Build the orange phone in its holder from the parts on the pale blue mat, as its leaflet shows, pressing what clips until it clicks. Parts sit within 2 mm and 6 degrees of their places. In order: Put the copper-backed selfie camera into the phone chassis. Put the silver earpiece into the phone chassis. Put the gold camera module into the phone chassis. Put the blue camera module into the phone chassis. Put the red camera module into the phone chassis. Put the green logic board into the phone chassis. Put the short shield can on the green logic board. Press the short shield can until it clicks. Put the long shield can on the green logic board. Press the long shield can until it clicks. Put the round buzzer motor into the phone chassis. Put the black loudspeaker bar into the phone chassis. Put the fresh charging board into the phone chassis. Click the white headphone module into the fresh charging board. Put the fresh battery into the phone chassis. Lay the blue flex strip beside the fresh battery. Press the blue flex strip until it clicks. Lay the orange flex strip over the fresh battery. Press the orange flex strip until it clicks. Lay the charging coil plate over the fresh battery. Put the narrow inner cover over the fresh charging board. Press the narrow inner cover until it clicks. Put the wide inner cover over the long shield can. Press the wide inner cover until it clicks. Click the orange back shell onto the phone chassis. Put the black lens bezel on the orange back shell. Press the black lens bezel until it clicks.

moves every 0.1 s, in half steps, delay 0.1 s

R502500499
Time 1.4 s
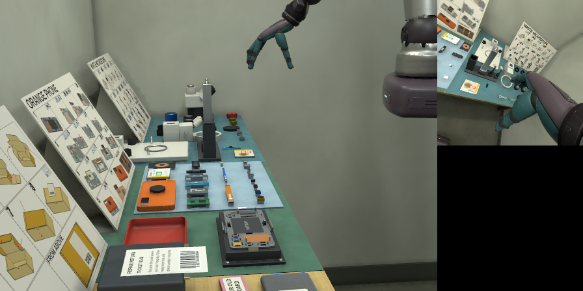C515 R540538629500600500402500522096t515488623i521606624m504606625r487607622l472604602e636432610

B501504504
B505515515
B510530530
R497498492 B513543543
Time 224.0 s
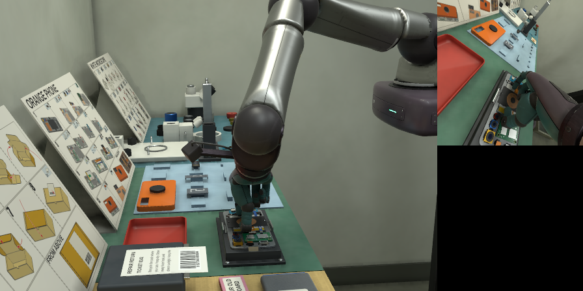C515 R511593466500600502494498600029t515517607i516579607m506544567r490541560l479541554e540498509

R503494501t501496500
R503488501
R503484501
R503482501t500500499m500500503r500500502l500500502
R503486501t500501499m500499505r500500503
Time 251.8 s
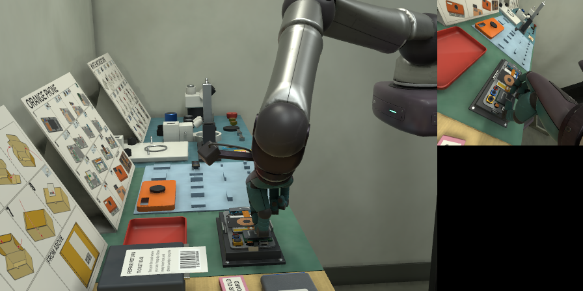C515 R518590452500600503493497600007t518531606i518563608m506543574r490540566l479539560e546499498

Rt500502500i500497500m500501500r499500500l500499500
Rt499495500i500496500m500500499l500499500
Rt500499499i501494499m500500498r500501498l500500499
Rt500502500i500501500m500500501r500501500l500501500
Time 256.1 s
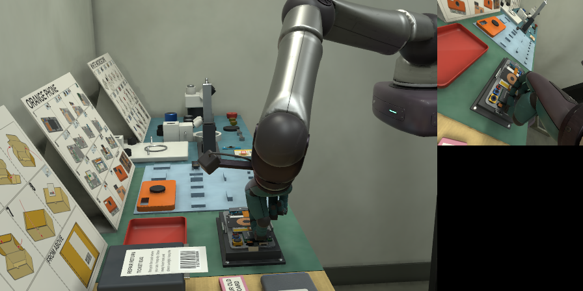C515 R518593452500600503493497600000t518539604i519557605m506543567r490540560l479540554e545501497

Rm500500506
Rm500500506
Rt499497501r500500502
Rt499497501m500500502r500500502l500500501
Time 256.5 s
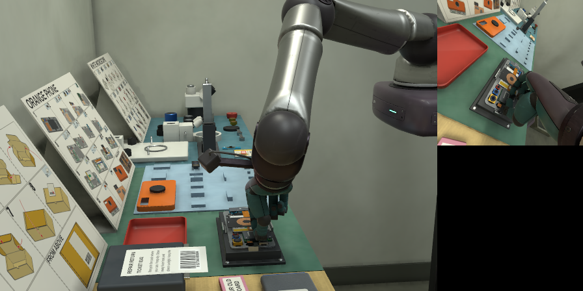C515 R518593452500600503493497600002t518534606i518560607m506543572r490540564l479539559e545501498

Ri499502501m500500502
Ri499502502r500500502
Rt500491501i498509501
R501496504t498479502i496521501
R501492508t497479500i496523499
R501488525t497483499i498515499
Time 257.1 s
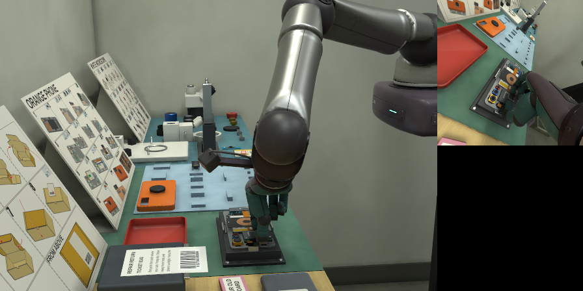C515 R518593452500600503493497600015t517526607i517569608m506543574r490540566l478539559e545501498

R499484545t500497499i500500499
R498482575t501503499i501494500
R498482599
R495488625t501503499
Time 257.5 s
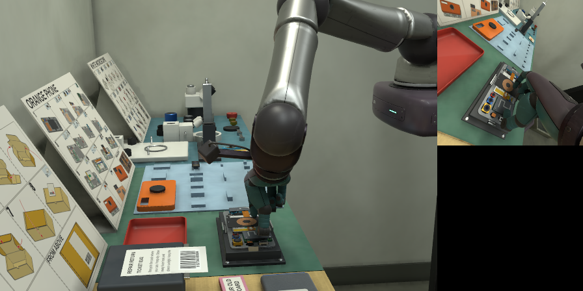C515 R518591459500600503492497600032t515514607i516580607m506543574r490540566l478539559e543496504

R495492643497502499500
R495498655
R494498658
R490498653
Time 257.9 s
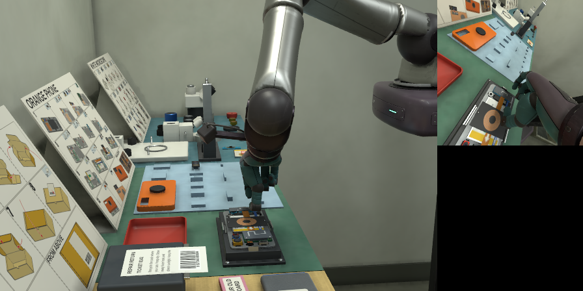C515 R517589482500600502493498600028t516517607i516577607m506543574r490540566l478539559e539486523

R480498642500500500500
R459498621
R435500603
R405498573
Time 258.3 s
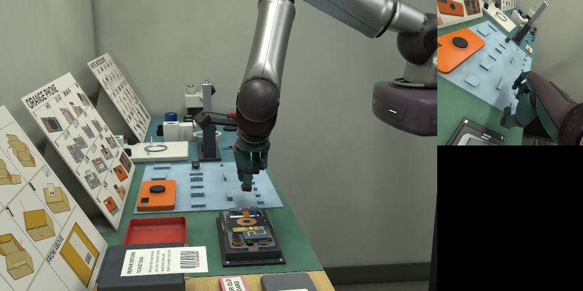C515 R514589505500600501493499600028t516517606i516577607m506543574r490540566l478539559e540478540

R383498554498502501500
R365498533
R359500522
R367504515
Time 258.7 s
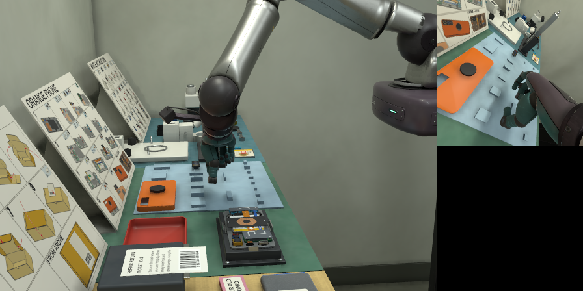C515 R493589519500600500494500600028t516517606i516577607m506543574r490540566l478539559e538482546

R383510511
R412512509
R436514506
R465512504
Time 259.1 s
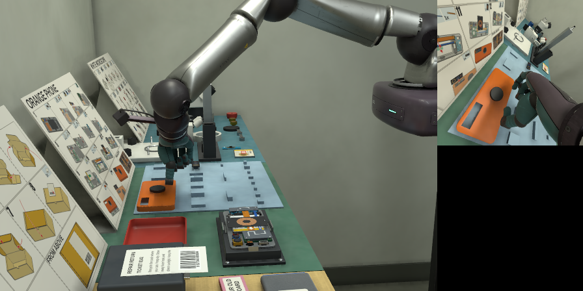C515 R472591521500600500494500600028t516517606i516577607m506543574r490540566l478539559e534493542

R484512502
R496508500498500501500
hold
hold
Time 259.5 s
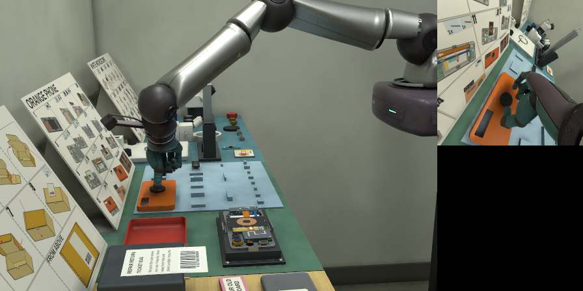C515 R467593521500600500494500600028t516517606i516577607m506543574r490540566l478539559e533498540

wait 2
R503500501
R503504501
R503510501
R503516501
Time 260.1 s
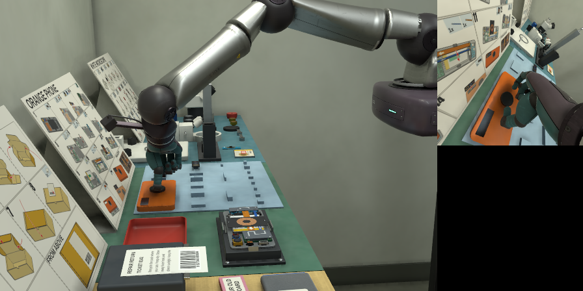C515 R467594521500600500494500600028t516517606i516577607m506543574r490540566l478539559e533498540

R501516502
R501514502
R501510502
hold
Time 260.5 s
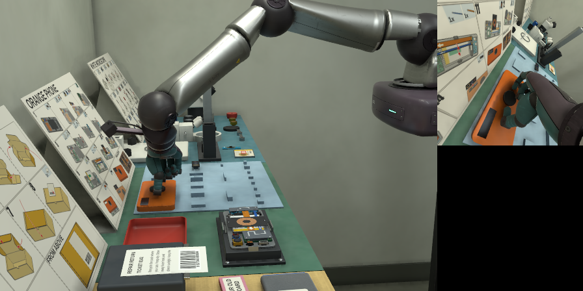C515 R467597521500600500494500600028t516517606i516577607m506543574r490540566l478539559e533500540

R503502501
R503502501
hold
hold
Rt500505500i500495501
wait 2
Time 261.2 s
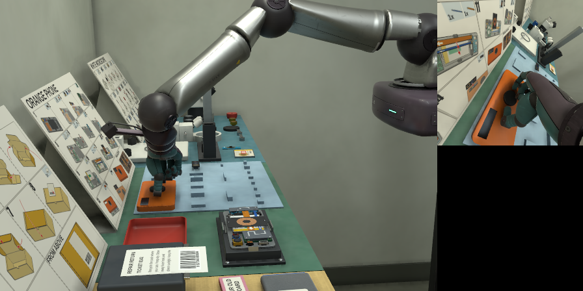C515 R467597521500600500494500600025t516519606i516575607m506543574r490540566l478539559e533501540

Rt501500500i501495500
Rt500497500i500495500
Ri501495500
Ri501495501
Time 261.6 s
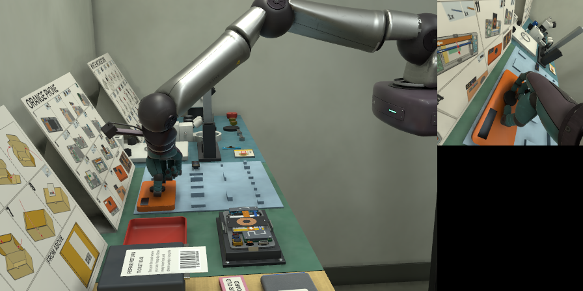C515 R467597521500600500494500600022t516519607i517570607m506543574r490540566l478539559e533501540

Rt500502500i500499500
Rt501507499i501495498m500500498r500501498l501500498
Rt501511497i501493496m500500497r500500497
Rt501510497i502491496m500500497l501501497
Rt501511497i502489496m500500497r500500497
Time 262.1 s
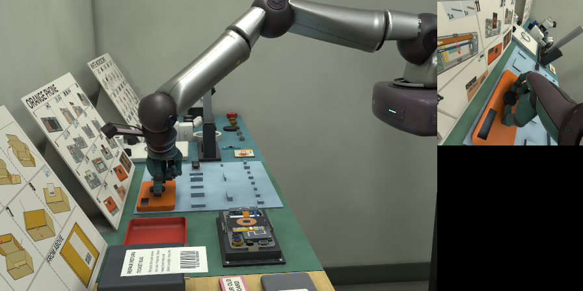C515 R467597521500600500494500600019t516521606i517568607m506543573r490540565l479539558e533501540

Rt501510498m500500497r500500497l501500498
R501496502m500500497l500500498
R501492502m500500497r500500497l500500498
R501484502
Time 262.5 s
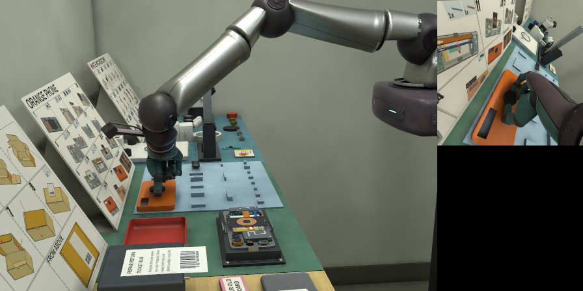C515 R467597521500600500494500600017t516523606i518568607m506543569r491540561l479540555e533501540

R503472503t501505498i501492498m500500497r500500497l500501498
R505460502t500502499i500494499m500500497l500501498
R516454503r499501498l500501498
R531454503m500501498l500501498
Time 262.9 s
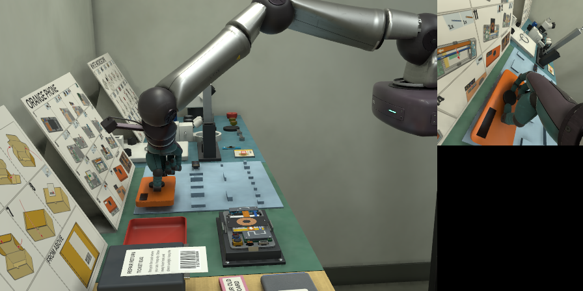C515 R467594521500600500494500600018t517523607i518568608m506543566r491540559l479540553e533498540

R553458506
R576466510i501493497m500501499r500501499
R600476512
R624486514t499503498m500501499r500502499
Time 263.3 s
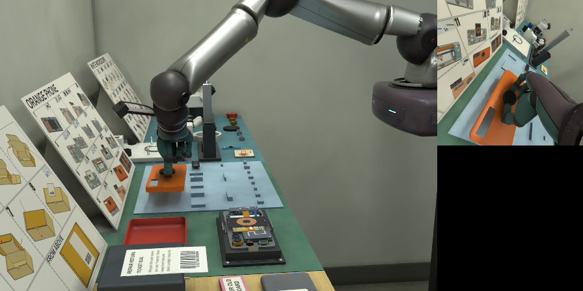C515 R475586522500600500494500600019t517523607i517569608m506544563r490541557l478542551e536488545

R636494510502498499500t499504498i501492497
R638498505t499505498
R625498486t500506497i502490496
R606498465499500498500t500508497i502489496
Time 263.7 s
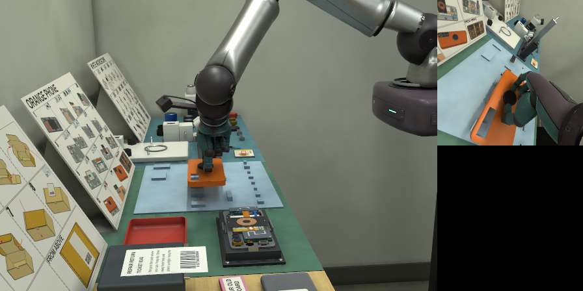C515 R497585523499600500493500600019t517523607i517568608m506545562r490543556l478542551e541476551

R581500436t500509497i502488495
R556500409t500509497e490516448
R532500384t500508497i502489496
R517500366t500504498i502493497
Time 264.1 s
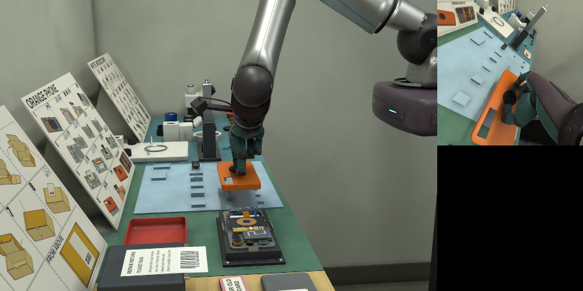C515 R513585514499600500493500600018t516523607i517568608m506545562r490543556l478542551e542473546

R507498357t499502499i501494498
R504500354
R503502363t500504498i501492497
R502506378t500505498i501491497
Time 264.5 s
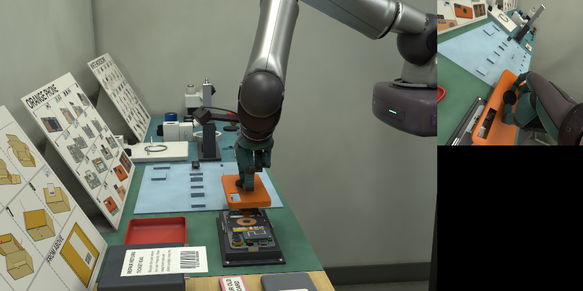C515 R515585489500600500493500600019t516523607i517569608m506545562r490543556l478542551e540481529

R502508401t500506497i501490496
R502510425498498501500t500507497i502489496
R501508451t500509497i502488495
R501508474t500507497i502489496
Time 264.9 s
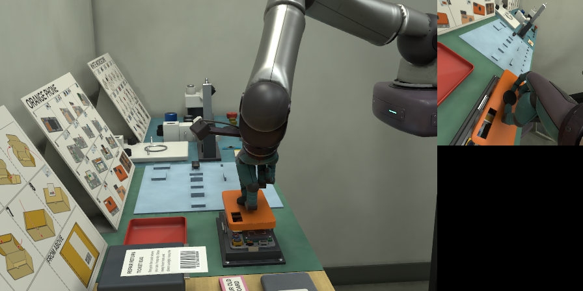C515 R515586471500600501493499600018t516523607i517568608m506545562r490543556l478542551e541489514

R500506489t500504498i501493497
Rt500502499i501494498
hold
hold
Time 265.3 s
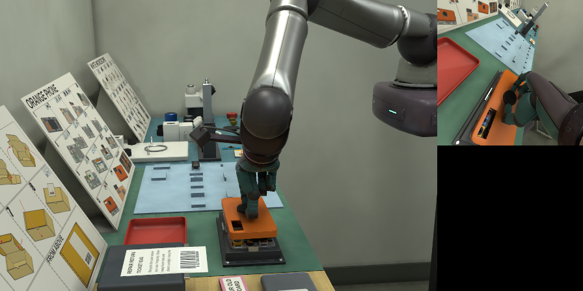C515 R514588465500600500492500600019t516523607i517568608m506545562r490543556l478542551e541492511

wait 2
R503500501
R503504501
R503510501500502500500
R503514501
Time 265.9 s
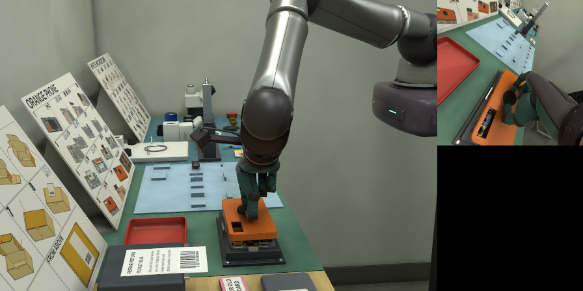C515 R515588465500600500492500600019t516523607i517568608m506545562r490543556l478542551e541492511

R503514501
R503514501
R501512504501500502500
R501510504
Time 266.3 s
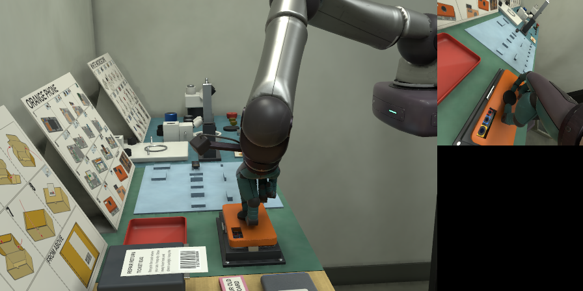C515 R515591465500600500493500600019t516523607i517568608m506545562r490543556l478542551e541494510

hold
R501506502t499504498i501492497
Rt499505498i502491497
Rt499506498i502490497
Rt500507497i502490496
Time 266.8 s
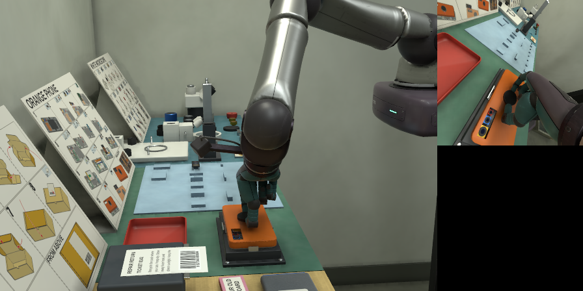C515 R514592465499600500493499600019t516523606i517568607m506545562r490543556l478542551e541494509

Rt500508497i502489496
Rt500509497
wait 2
R503506503
R503510501
R503514501499502498500
R503522501
R503528501
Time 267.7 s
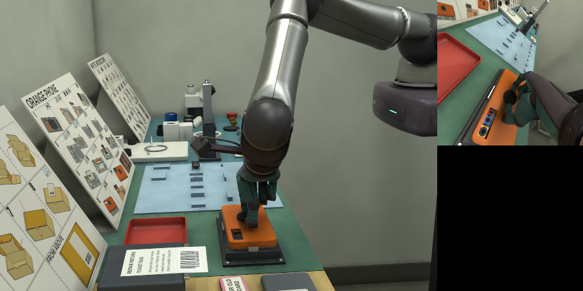C515 R514592465499600500494500600018t516524606i518569607m506545562r490543556l478542551e541495509

R503532503502502499500t502509498
R503534503
R503536503
hold
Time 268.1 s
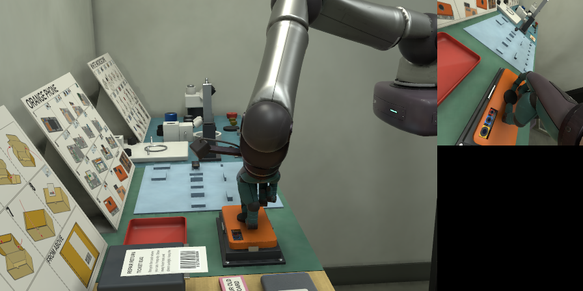C515 R514593465499600501495499600018t515524604i518569606m506545562r490543556l478542551e541496509

hold
R503530503
R503526503
R502516506499498498500
R502508506499496498500
R502502506
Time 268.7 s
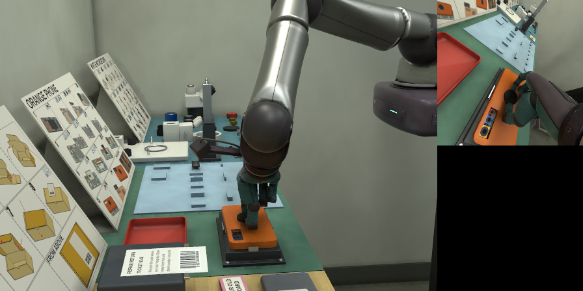C515 R514593465499600500495500600018t516525605i518569606m506545562r490543556l478542551e541496509

R501500504
R501500504
hold
hold
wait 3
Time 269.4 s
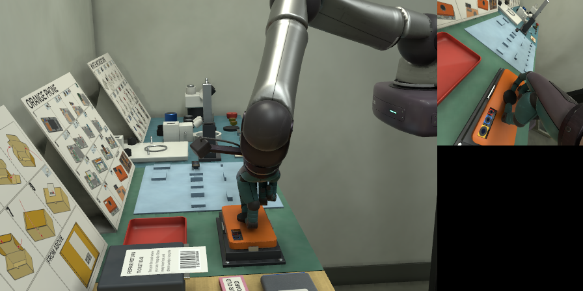C515 R514592465499600501494499600018t516524606i518569607m506545562r490543556l478542551e541495509

hold
Rt500504499i500494499
Rt499500500i500499500
Rt500498500i500502500
Rt500496501i500504500
Rt499494500i499506500m500499503r500499502l500499501
Rt500494500i499506500m500499506r500497503l501497503
Ri498505501m500500507r500498506l500498505
Rt501496500i499504501m500500506r500499504
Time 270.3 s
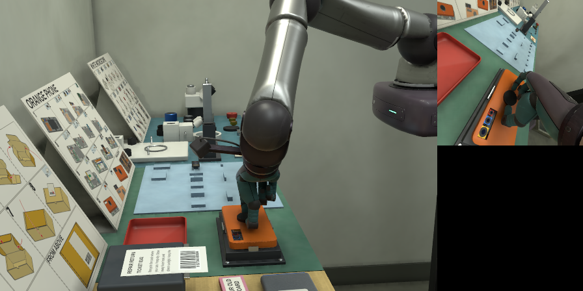C515 R514592465499600500494499600024t515520606i517573607m506545564r490542557l478541551e541495509

R503500501i499503501m500500505r500500503l500500502
R503498501t501497500m500499504r500500502l501500502
R503494501t501498500i499501501m500499503r500500504l501500504
R503486501t500503500i500496500m500499501r500500503l501500503
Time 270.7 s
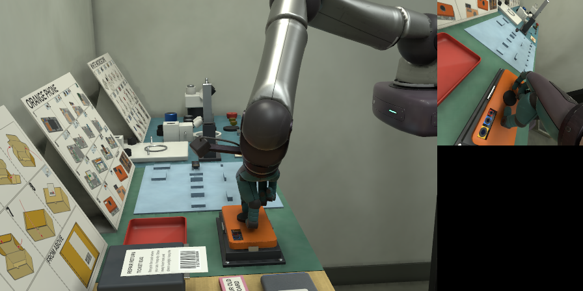C515 R514592465499600500494500600028t516517606i516577607m506544572r490540562l478539556e541495510

R503480503t500508498i501492498m500500497r500501499l500501499
R503478503t501512497i502489496m500500497r500500497l500500497
Rt500499500i500502500m500500501r500500501l500500501
R501492502m500500503r500500502l500500502
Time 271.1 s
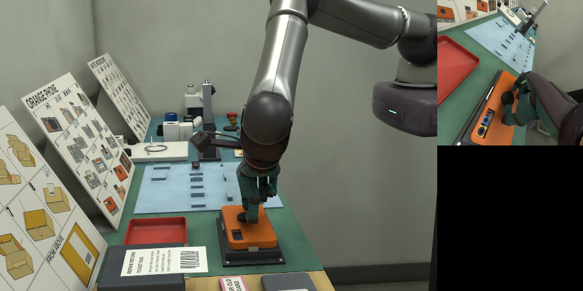C515 R515590465499600500494500600021t516522606i517572606m506543572r490541564l479540558e541493510

Rr500500502l500500502
Rt500497501r500500501l500500501
hold
Rr500500501
hold
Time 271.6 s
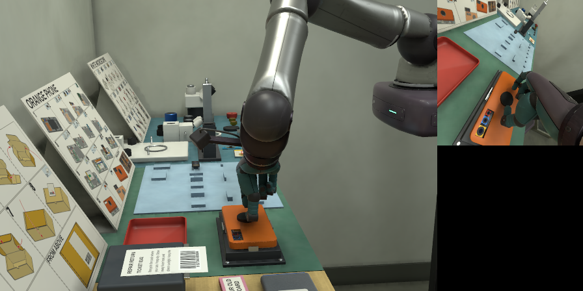C515 R514589465499600500494499600026t516519607i516576607m506543574r490540566l478539559e541492510

hold
R502494506500498500500t500505500i500496501
R500492511500496500500
R494488530500488500500i500495501
R489488551500480500500i501495500
R480486580500470500500
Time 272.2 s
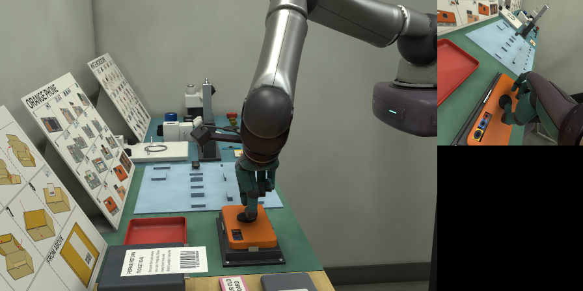C515 R514587468499600501489499599019t516523607i517571608m506543574r490540566l478539559e541491512

R473488601500460500500t500497500
R467492625500450500500t500501499i500496498m500500499r500500499
R466496638500444500500t501503500i500499500m500500501r499500500
R465496647500440500500t500503499i500497499m500500499r500500499
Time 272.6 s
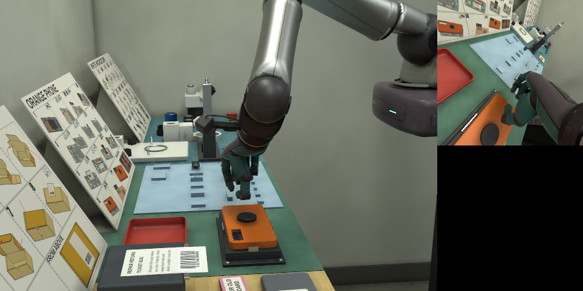C515 R508586487499600500464499593017t516523606i517566607m506543574r490540566l478539559e540482526

R463498648500440500500t501502500i500501501m500500501r500500501
R464498650502440499500
R463498648500440500500e538454620
R464498650500440500500e545460622
